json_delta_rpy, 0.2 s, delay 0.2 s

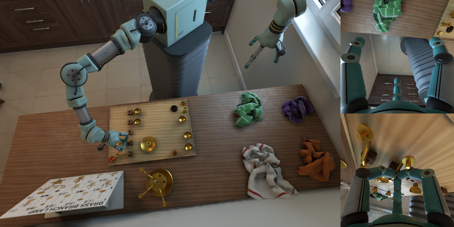R 256 -616 46, 25 36 -90, -82 57 0, 5, tips 0 -14 132, 7 5 132, -7 5 132. L 472 112 396, 0 0 -100, 0 -100 0, 142, tips 0 82 147, 71 -41 147, -71 -41 147. Base. Camera 623 -553 1010, -31 25 -92, 66 75 -2

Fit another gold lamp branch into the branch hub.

{"right": {"position": {"x": 0.7, "y": 0.1, "z": 20.9}, "grip": 0.00}, "left": {"position": {"x": -0.3, "y": 0.1, "z": 0.1}}}
